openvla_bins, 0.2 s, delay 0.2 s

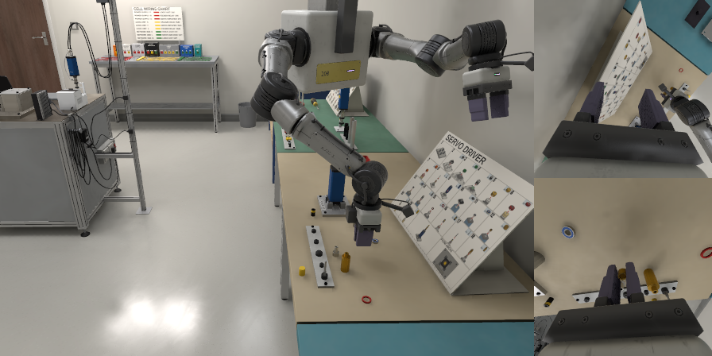R 250 159 1006, 0 91 42, 2 42 -91, 13. L 522 -150 902, 15 98 10, -92 18 -35, 55. Base. Camera 633, 0 -91 -42

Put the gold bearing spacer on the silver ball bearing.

125 95 149 128 128 128 0 128 128 128 128 128 128 149 128 128 128
